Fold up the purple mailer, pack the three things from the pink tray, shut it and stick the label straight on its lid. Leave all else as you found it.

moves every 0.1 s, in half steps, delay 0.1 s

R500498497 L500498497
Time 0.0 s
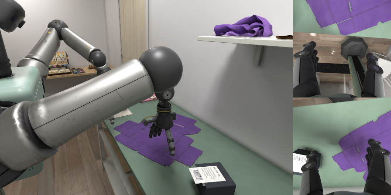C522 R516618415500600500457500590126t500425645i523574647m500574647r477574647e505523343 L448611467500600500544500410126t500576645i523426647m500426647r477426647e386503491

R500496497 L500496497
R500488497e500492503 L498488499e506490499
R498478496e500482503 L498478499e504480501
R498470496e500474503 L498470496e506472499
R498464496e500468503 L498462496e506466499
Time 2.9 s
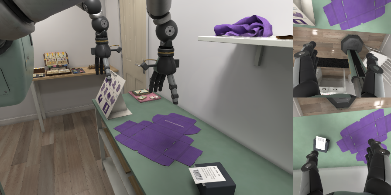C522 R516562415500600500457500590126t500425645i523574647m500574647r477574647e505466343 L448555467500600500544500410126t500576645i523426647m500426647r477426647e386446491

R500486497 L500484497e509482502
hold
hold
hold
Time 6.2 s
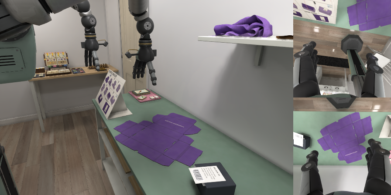C522 R498557457499600500448500586126t500425645i523574647m500574647r477574647e493462385 L425550503500600500552500415126t500576645i523426647m500426647r477426647e361442521

hold
hold
hold
hold
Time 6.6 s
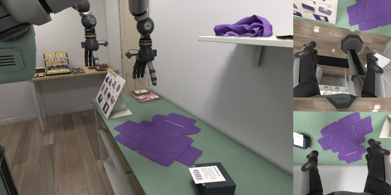C522 R498557457499600500448500586126t500425645i523574647m500574647r477574647e493462385 L425550503500600500552500415126t500576645i523426647m500426647r477426647e361442521

hold
Rt500495498i500505498m500505498r500505498
Rt500486491i500515492m500515492r500515492
Rt500478484i500523486m500523486r500523486
Rt500478482i500522485m500522485r500522485
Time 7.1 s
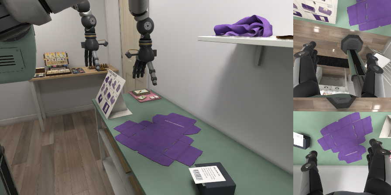C522 R498557457499600500448500586126t500420643i523579644m500579644r477579644e493462385 L425550503500600500552500415126t500576645i523426647m500426647r477426647e361442521

Rt500484486i500515488m500515488r500515488
hold
Rt500495496
Ri500503498m500503498r500503498
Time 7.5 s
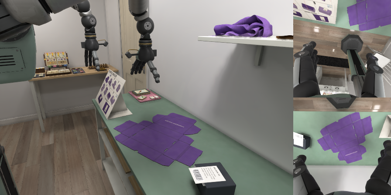C522 R498557457499600500448500586126t500400627i523599631m500599631r477599631e493462385 L425550503500600500552500415126t500576645i523426647m500426647r477426647e361442521

R504506498501498498500
R522540502509494494500
R544576505516490489500
R556592508520488486500
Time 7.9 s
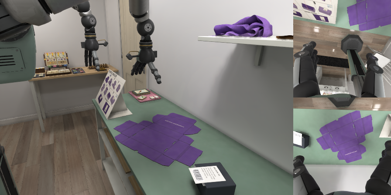C522 R500561458502600502447499585126t500398625i523602629m500602629r477602629e494464385 L425550503500600500552500415126t500576645i523426647m500426647r477426647e361442521

R558594509521486485500
R556594508521486485500e521558480
R553592509521486485500e518558483
R555592510523486486500e519574476
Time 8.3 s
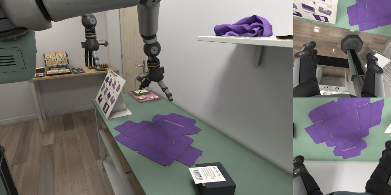C522 R513582461511598517438493578126t500398625i523602629m500602629r477602629e500477381 L425550503500600500552500415126t500576645i523426647m500426647r477426647e361442521

R555594510523486486500e517590475
R558594509522486483500e510592480
R558596509522486483500e504600481
R558596509521486485500e496600484
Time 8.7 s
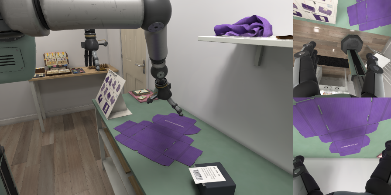C522 R523600464517593532430489571126t500398625i523602629m500602629r477602629e503494376 L425550503500600500552500415126t500576645i523426647m500426647r477426647e361442521

R557594511521486485500e486602489
R557594511522486483500e476608497
R553588509521488485500e467600513
R533554504515492490500
